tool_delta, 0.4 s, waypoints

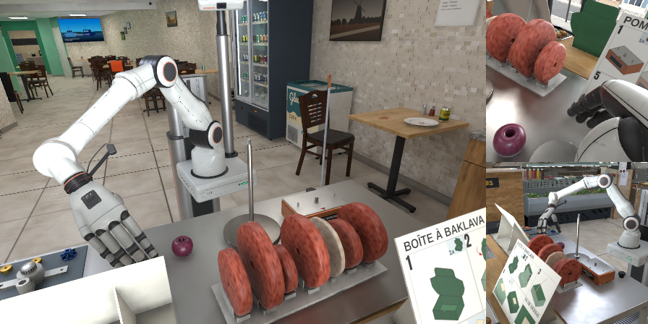R -292 481 606, 32 93 19, 59 -4 -80, 136, tips 21 -16 175, 29 149 177, 6 149 178, -18 149 173, -39 145 147. Camera 571, -2 40 91, 100 4 0

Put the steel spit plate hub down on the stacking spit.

R474496558498498499500t500501500i500499501m500500500r500500500l500502499
